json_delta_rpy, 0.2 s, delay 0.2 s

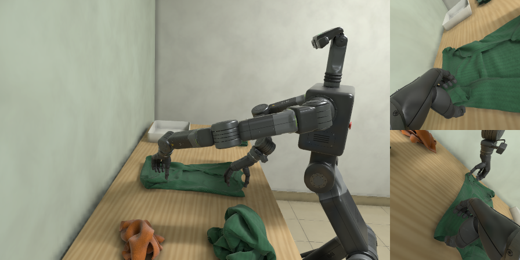R 305 155 58, 3 1 -100, 90 44 3, 61, tips 15 8 125, 21 85 125, 4 85 125, -13 85 121, -28 88 109. L 630 273 73, 0 0 -100, -78 62 0, 61, tips 15 -9 124, 21 -85 125, 4 -85 125, -13 -86 122, -27 -87 109. Base. Camera -83 1329 678, 45 -85 -29, -88 -48 5

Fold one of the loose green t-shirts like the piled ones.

{"right": {"position": {"x": 0.2, "y": -0.5, "z": -10.5}}, "left": {"position": {"x": -1.0, "y": 0.1, "z": -12.7}}}
